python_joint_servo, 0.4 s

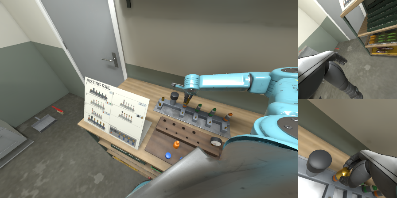R joints 72 82 -90 119 42 -87 117, 386 -485 969, 1 1 -100, 32 -95 0, 25, tips 15 26 124, 24 66 125, 6 67 125. L joints -58 34 11 112 23 -15 13, 150 400 754, 0 0 -100, -100 0 0, 96, tips 15 12 123, 21 -106 124, 4 -106 125. Torso joints 380. Base. Head -30 46. Camera 115 -40 1438, 61 -35 -71, -50 -87 0
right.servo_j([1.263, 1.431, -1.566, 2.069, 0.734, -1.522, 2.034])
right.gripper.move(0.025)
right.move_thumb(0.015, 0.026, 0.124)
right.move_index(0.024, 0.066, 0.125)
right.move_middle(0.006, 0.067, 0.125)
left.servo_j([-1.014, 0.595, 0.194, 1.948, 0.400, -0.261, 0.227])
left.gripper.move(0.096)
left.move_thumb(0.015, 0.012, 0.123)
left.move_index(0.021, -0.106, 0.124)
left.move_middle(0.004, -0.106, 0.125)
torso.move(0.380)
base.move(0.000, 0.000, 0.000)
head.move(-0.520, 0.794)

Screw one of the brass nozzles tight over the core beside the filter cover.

right.servo_j([1.297, 1.178, -1.498, 1.720, 1.109, -1.917, 2.652])
right.gripper.move(0.010)
right.move_thumb(0.017, 0.048, 0.117)
right.move_index(0.022, 0.055, 0.122)
right.move_middle(0.006, 0.056, 0.121)
left.servo_j([-1.016, 0.595, 0.195, 1.948, 0.400, -0.259, 0.227])
